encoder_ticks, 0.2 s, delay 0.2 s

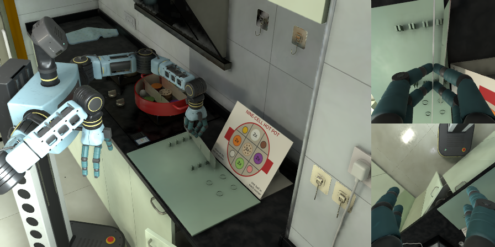R joints 144 74 -106 121 -58 113 142, 329 -292 338, 0 0 -100, 0 100 0, 112, tips 19 -66 131, 19 66 131, -19 66 131, -19 -66 131. L joints 89 35 -90 76 88 -89 -106, 565 195 120, 2 1 -100, 84 55 2, 0, tips 18 5 130, 19 -6 130, -19 -6 130, -19 5 130. Torso joints 684. Base. Camera 784 -1273 1213, -14 80 -58, 98 18 0
3687,2892,843,3426,1392,3330,3659,112,19,-66,131,19,66,131,-19,66,131,-19,-66,131,3065,2449,1018,2916,3053,1041,845,0,18,5,130,19,-6,130,-19,-6,130,-19,5,130,684,0,0,2048

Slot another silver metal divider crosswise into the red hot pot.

3686,2893,843,3429,1391,3328,3660,112,19,-66,131,19,66,131,-19,66,131,-19,-66,131,3160,2538,1060,2983,3120,923,912,0,18,-18,115,19,28,105,-19,27,105,-19,-28,104,685,0,0,2048
